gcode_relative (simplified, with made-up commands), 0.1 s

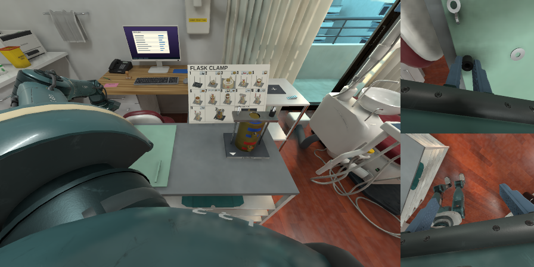R 373 -303 476, 0 0 -100, 0 -100 0, 110. L 204 780 29, 0 0 -100, -95 -32 -1, 20. Base. Head 42 45. Camera 90 55 532, 52 47 -71, 67 -74 0

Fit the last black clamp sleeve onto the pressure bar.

T2 G91 G1 X0.0 Y0.0 Z0.0 A0.0 B0.0 C0.0 S14.0
